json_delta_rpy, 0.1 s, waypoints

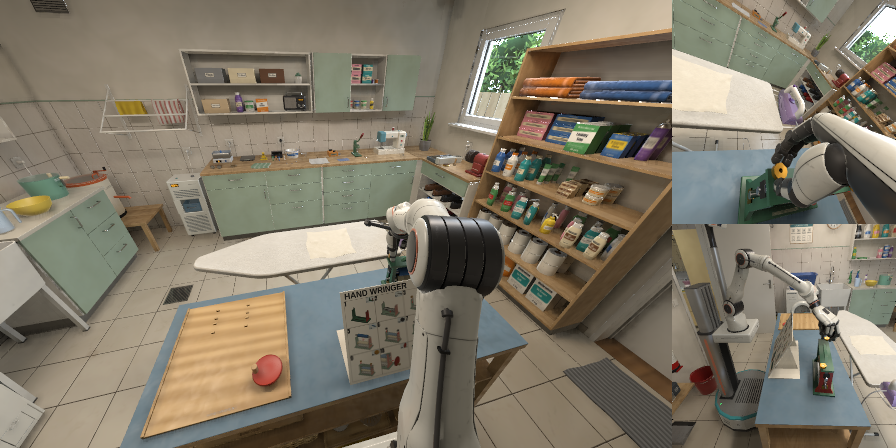R 703 -255 203, 0 0 -100, 82 -57 0, 20, tips 15 47 177, 39 85 178, 15 91 177, -14 59 88, -31 58 79. Base. Camera 30 136 816, 83 -18 -53, -21 -98 0

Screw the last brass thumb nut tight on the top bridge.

{"arm": {"position": {"x": -0.4, "y": -0.1, "z": 0.7}, "rotation": {"roll": -0.2, "pitch": 0.0, "yaw": 0.6}, "grip": 0.04, "thumb": {"thumb_x": 11.8, "thumb_y": 8.5, "thumb_z": -3.1}, "index": {"index_x": -9.7, "index_y": 0.0, "index_z": -1.9}, "middle": {"middle_x": -8.7, "middle_y": -10.0, "middle_z": -1.9}, "ring": {"ring_x": -0.1, "ring_y": 0.0, "ring_z": -0.6}, "little": {"little_x": 0.9, "little_y": 0.1, "little_z": -1.0}}, "base": {"forward": 0.3, "left": 0.5, "turn_left": 0.0}}
